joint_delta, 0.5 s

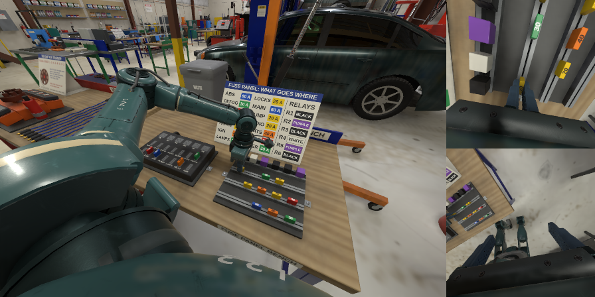R joints 153 34 -120 86 -42 105 -136, 393 -200 440, 0 0 -100, 0 -100 0, 110. L joints 102 57 -119 106 91 -71 -25, 438 288 44, 0 0 -100, -95 -31 0, 8. Torso joints 348. Base. Head 43 40. Camera 91 58 485, 56 52 -64, 68 -73 0

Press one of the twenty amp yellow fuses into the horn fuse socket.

R500500500500500500501500 L549533527521531435547492 B500500500 E499500
